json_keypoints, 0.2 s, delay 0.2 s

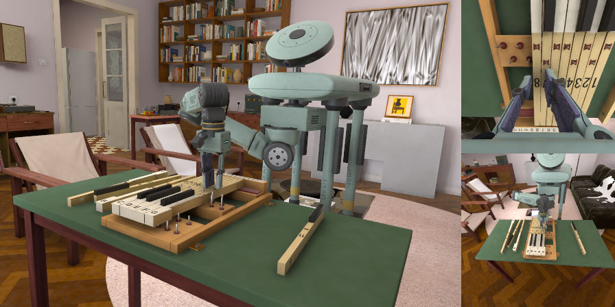R 591 22 975, -5 0 -100, 16 -99 -1, 24. Base. Camera 1246 670 1229, -73 -66 -18, -67 74 4
{"arm": {"points": [596.7, 22.1, 1094.6, 587.0, 43.9, 974.9, 594.3, 0.2, 974.6]}, "base": [0.0, 0.0, 0.000]}

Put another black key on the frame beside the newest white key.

{"arm": {"points": [603.5, -42.2, 1119.1, 595.2, -20.6, 999.2, 601.6, -64.4, 999.1]}}
